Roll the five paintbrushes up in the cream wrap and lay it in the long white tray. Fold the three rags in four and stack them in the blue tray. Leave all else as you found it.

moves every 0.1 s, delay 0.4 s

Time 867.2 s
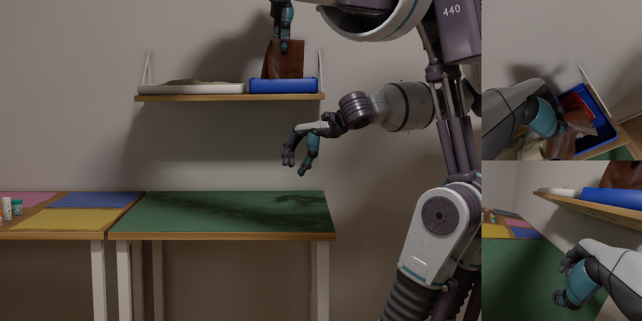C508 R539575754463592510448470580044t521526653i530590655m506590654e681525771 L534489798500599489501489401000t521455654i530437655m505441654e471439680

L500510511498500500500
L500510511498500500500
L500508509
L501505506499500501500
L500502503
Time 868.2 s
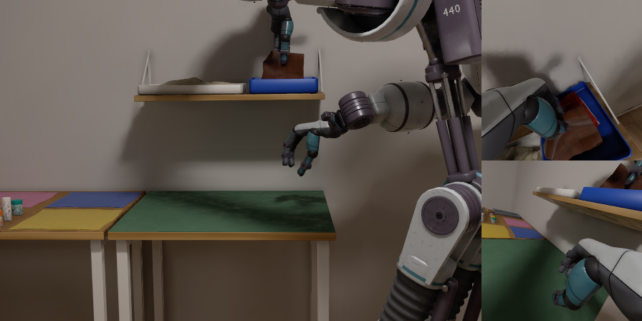C508 R539575754463592510448470580044t521526653i530590655m506590654e681525771 L534499807499598481501481402000t521455654i530437655m505441654e480445691

hold
hold
hold
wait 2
L500501501
L500502502501500500500e500498500
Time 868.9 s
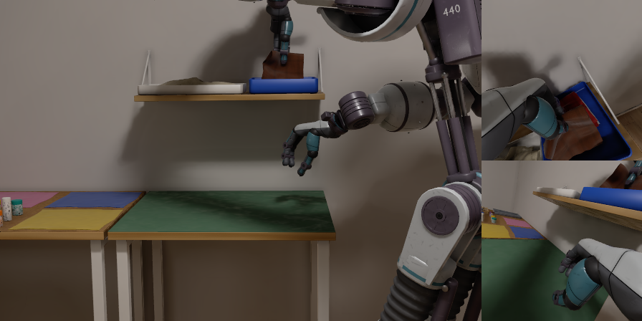C508 R539575754463592510448470580044t521526653i530590655m506590654e681525771 L534499807499598481501481402000t521455654i530437655m505441654e479445690

L500503503
L500503504502500500500
L500504504
L499504504501500500500
L500504504502500500500
L500504504
L500504504502500500500
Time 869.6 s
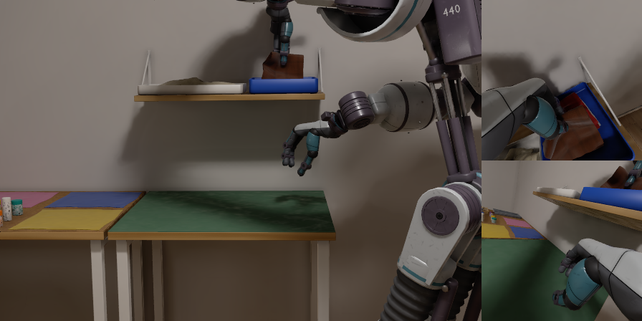C508 R539575754463592510448470580044t521526653i530590655m506590654e681525771 L534500809499598483501483402000t521455654i530437655m505441654e479445691

L500504504
L500504504502500500500
L500503504
L500503504502500500500
L500504504
